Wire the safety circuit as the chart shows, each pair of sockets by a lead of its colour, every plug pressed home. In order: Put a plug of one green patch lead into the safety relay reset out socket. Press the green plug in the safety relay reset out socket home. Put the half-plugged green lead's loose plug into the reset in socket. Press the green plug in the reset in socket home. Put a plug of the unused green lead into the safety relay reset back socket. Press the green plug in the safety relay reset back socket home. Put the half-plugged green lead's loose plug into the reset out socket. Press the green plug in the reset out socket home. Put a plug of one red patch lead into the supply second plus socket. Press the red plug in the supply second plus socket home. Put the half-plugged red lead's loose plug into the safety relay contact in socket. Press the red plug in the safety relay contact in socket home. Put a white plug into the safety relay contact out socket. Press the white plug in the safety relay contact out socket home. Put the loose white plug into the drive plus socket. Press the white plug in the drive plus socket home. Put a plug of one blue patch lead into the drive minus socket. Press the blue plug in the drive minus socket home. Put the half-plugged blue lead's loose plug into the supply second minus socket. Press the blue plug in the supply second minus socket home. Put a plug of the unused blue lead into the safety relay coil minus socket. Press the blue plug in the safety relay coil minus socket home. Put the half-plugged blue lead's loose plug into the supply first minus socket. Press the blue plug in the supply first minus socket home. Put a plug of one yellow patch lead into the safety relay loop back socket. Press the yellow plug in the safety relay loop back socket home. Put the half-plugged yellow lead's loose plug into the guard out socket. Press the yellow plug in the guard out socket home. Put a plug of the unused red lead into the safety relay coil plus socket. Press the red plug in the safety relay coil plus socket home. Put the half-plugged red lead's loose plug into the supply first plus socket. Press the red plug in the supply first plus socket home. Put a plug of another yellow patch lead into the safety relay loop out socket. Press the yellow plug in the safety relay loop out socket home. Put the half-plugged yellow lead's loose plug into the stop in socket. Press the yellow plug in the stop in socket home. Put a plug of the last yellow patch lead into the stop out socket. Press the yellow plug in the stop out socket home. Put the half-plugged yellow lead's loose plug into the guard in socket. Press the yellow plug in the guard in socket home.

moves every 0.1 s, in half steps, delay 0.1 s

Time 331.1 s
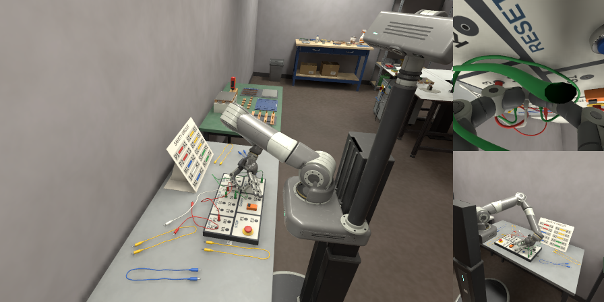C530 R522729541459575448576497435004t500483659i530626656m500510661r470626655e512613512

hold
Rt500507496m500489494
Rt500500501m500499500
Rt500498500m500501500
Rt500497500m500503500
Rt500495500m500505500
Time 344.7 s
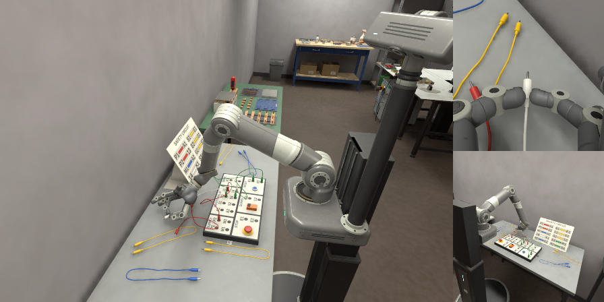C530 R437730489435561454434485574004t500484659i530596676m500511662r470601673e503601478

Ri500498501r500493503
hold
Ri500516491r500515492
Ri500522487r500522487
Ri500521486r500522487
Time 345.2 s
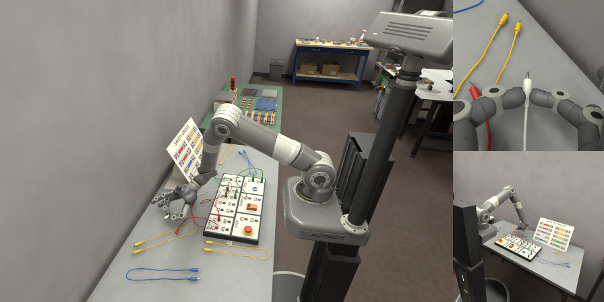C530 R437730489435561454434485574004t500484659i530602673m500511662r470601673e503601478

Ri500519485r500517488
Rr500512491
Rr500508493
hold
hold
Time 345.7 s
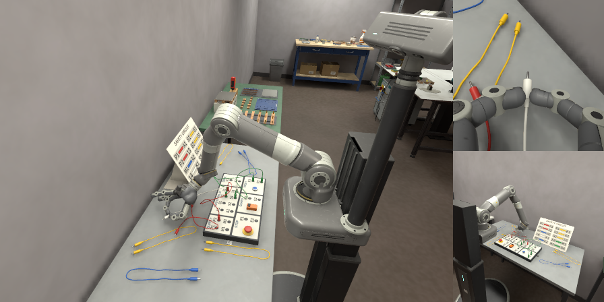C530 R437730489435561454434485574004t500484659i530625656m500511662r470625657e503601478

hold
hold
R503466503511498497500
R509434510523496493500
R523420518531494489500
R534422530534494488500e546424431
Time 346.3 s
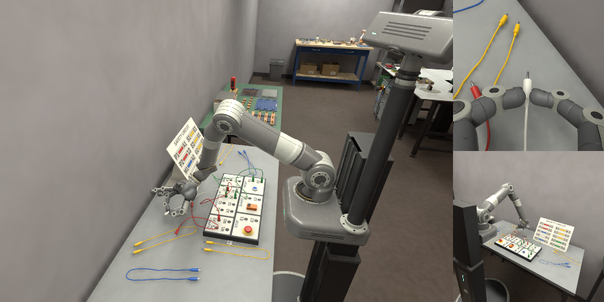C530 R438723490437566459433480571004t500484659i530626655m500511662r470626655e507593472

R542428544534494488500e546434437
R550438551534492486500e545444448
R557448557534492486500e542456457
R559456562535492484500e537464460
R561464563533492484500e529474463
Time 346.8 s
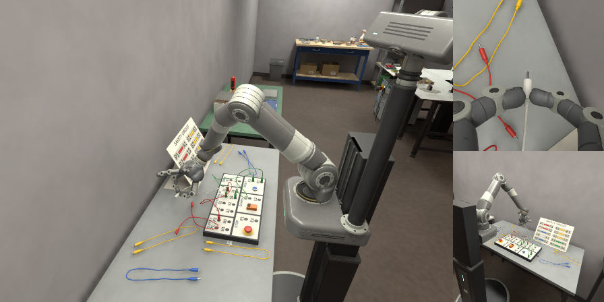C530 R451705502447582479426467558004t500484659i530626655m500511662r470626655e519576457

R563472563533492484500
R564478566533492484500
R564482566534490482500
R564486566532490481500
R566490567532492481500e493512464
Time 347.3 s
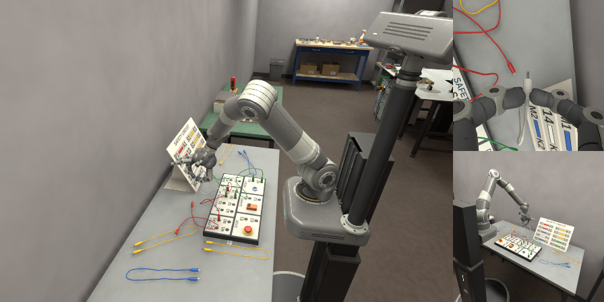C530 R470697522462593505415464539004t500484659i530626655m500511662r470626655e526571448

R566494567532492479500e487520464
R566498567532490479500e482524471
R566504567530490479500e477528475
R566508567531492477500e473532480
R566512567531492477500e469538485
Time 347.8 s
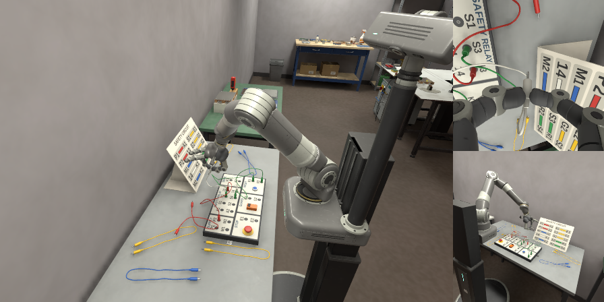C530 R487696539476593526407470522004t500484659i530626655m500511662r470626655e522575442

R564516566531492477500
R565524564529492476500
R564532561527492475500
R557546557529492476500e453562509
R549562548527492477500e444588504
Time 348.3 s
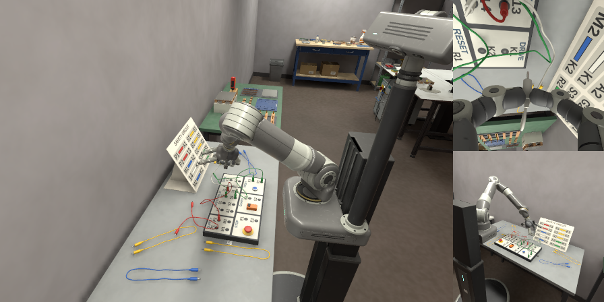C530 R505701558493586550401487508004t500484659i530626655m500511662r470626655e513586442

R532574530519494481500e442608491
R515580511513498487500e451614483
R504570501e465594484
R500552500503500499500e478566490
R500528500502498501500e491534497
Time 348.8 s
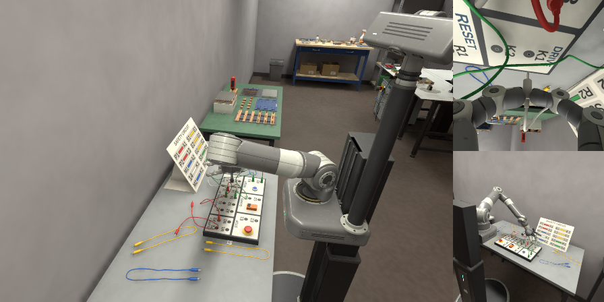C530 R513720565502578562400500503004t500484659i530626655m500511662r470626655e500612440

Re497512497
R501502498
hold
hold
R502500507
